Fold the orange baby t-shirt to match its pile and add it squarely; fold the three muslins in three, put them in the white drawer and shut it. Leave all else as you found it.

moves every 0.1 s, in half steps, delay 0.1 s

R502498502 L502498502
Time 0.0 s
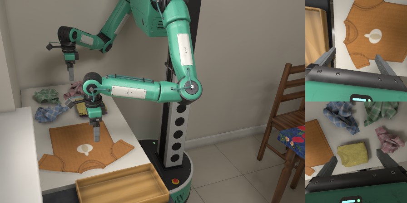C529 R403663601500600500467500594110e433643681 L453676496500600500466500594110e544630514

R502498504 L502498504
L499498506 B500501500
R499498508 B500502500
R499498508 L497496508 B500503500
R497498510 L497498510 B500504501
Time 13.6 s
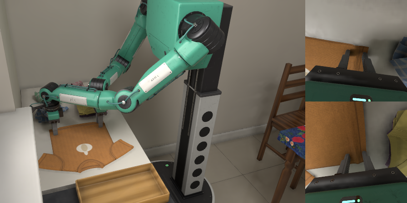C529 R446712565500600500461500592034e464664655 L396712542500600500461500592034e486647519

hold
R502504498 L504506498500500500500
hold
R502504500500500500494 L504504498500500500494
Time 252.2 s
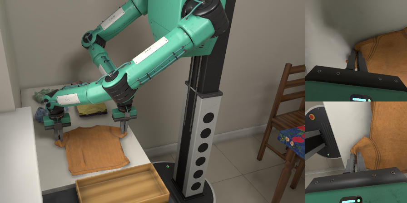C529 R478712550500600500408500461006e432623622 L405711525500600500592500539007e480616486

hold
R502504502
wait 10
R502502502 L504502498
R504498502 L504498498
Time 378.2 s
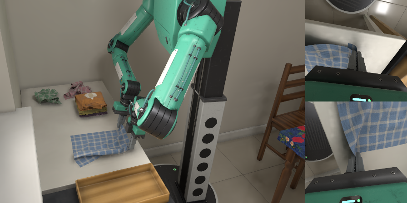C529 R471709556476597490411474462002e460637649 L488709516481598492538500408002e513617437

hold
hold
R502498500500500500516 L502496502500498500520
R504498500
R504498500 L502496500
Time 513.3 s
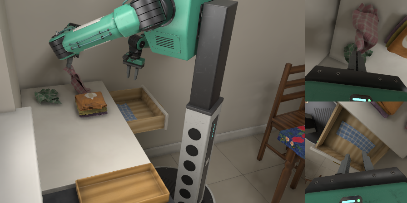C529 R481676633491600503406490534033e548631699 L390665641476597502557516419002e415604547

L513426510498528518500
L512432503498530518500e481462492
L512438499498530516500e481462490
L512436499498530516500
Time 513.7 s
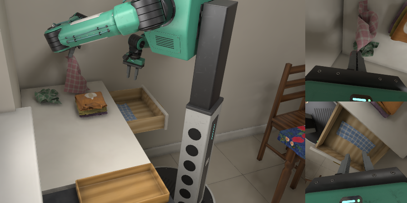C529 R481677633491600503406490534033e548631699 L392650643465593506536520409002e412596546

L512438499498530518500
L512438499498530518500
L514436500498530518500
L512436499496530518500
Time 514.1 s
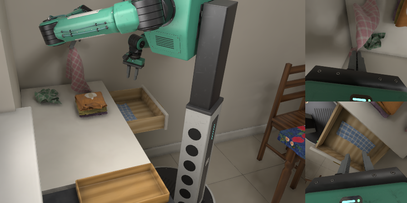C529 R481676633491600503406490534033e548631699 L394637643455588514513522403002e408589543

L514438500496530518500
L514436502498530518500
L514436502498530518500
L514436500498530518500
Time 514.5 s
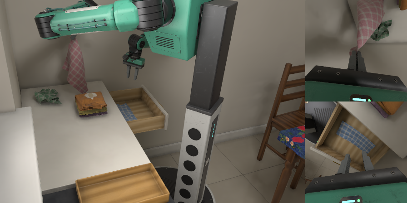C529 R481676633491600503406490534033e548631699 L397624644448582523489520403002e405581541

L519442492498530518500
L522448484498530518500
L522450480498530518500
L524448481498530518500
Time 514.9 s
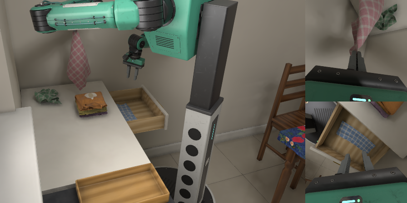C529 R481676633491600503406490534033e548631699 L401613642443575533465515407002e403574536

L524450481498530518500
L524454483498528516500
L516470488499518510500
L507488495
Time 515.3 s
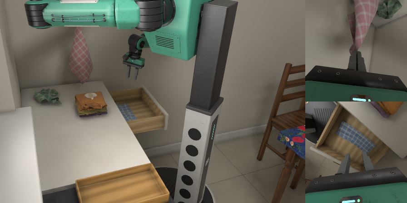C529 R481676633491600503406490534033e548631699 L406603638442569544446508416002e402567529

hold
L502500500
hold
hold
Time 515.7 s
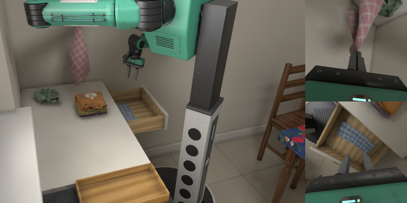C529 R481677633491600503406490534033e548631699 L406602638442569544445508417002e401567528

hold
hold
hold
hold
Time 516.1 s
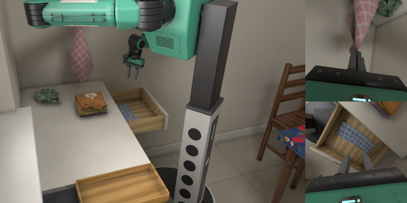C529 R481676633491600503406490534033e548631699 L406602638442569544445508417002e401567528

hold
hold
hold
hold
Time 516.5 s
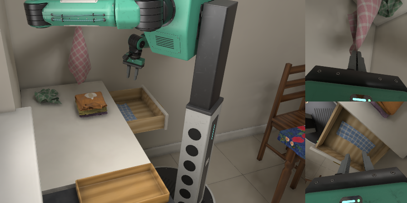C529 R481676633491600503406490534033e548631699 L406602638442569544445508417002e401567528

hold
hold
hold
hold
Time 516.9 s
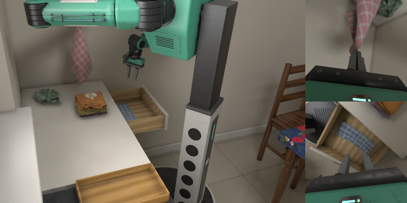C529 R481676633491600503406490534033e548631699 L406602638442569544445508417002e401567528

hold
hold
hold
hold
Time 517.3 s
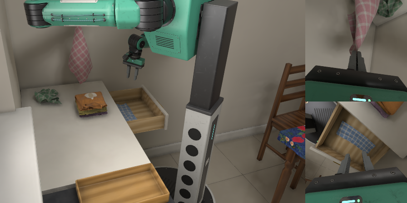C529 R481676633491600503406490534033e548631699 L406602638442569544445508417002e401567528

hold
hold
hold
hold
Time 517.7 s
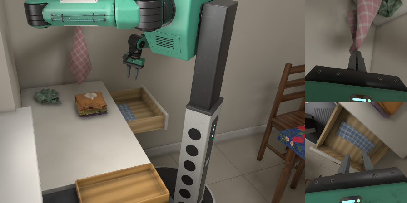C529 R481676633491600503406490534033e548631699 L406602638442569544445508417002e401567528

hold
hold
hold
hold
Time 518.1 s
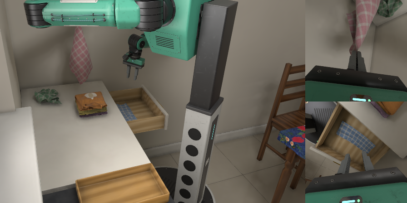C529 R481676633491600503406490534033e548631699 L406602638442569544445508417002e401567528

hold
hold
hold
hold
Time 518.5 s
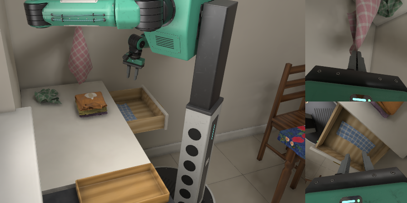C529 R481676633491600503406490534033e548631699 L406602638442569544445508417002e401567528

hold
hold
hold
hold
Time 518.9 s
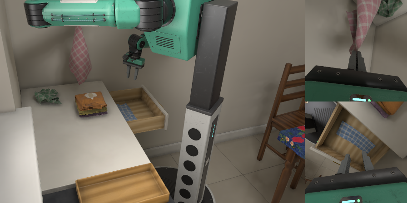C529 R481676633491600503406490534033e548631699 L406602638442569544445508417002e401567528

hold
L522496486498506502500
L539496472497510506500
L548496465499510508500
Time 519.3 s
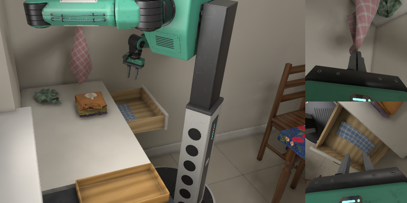C529 R481677633491600503406490534033e548631699 L408602637443568545443506418002e401566528

L549496463499510506500
L550496466497512506500
L548496467497512506500
L548496467499512506500
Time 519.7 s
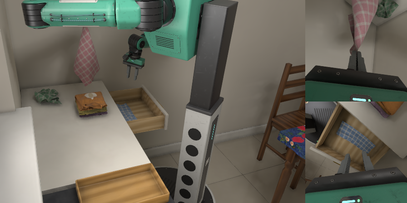C529 R481676633491600503406490534033e548631699 L418602630443566549436503423002e401566524

L546496469499510506500e499494488
L529496479e499492494
L511496493500502502500
hold
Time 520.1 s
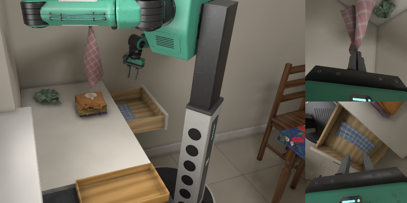C529 R481677633491600503406490534033e548630699 L426601624444564552432500427002e401565522

hold
hold
hold
hold
